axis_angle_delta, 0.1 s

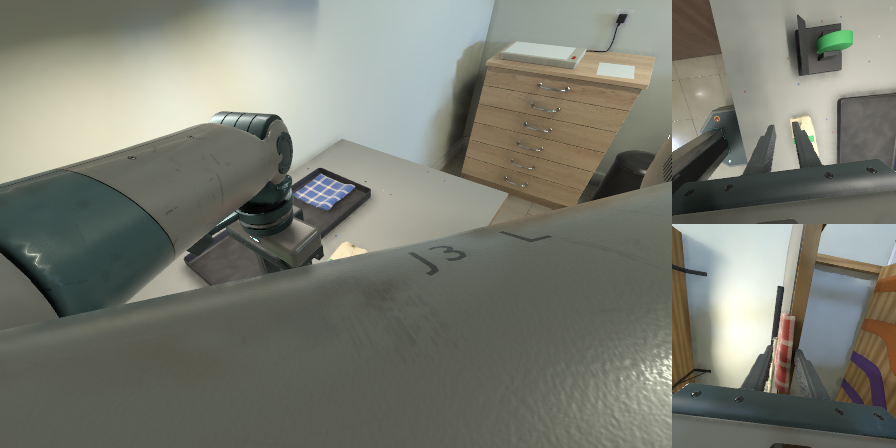R 298 -23 780, 100 4 -7, -7 0 -100, 40. L 482 304 961, 0 -1 -100, 100 0 0, 31. Base. Camera 231 479 1378, 47 -57 -67, -80 -60 -5

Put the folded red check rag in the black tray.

right position: 0.0 0.0 -0.1; gripper: 3.6
left position: 0.0 0.0 0.0
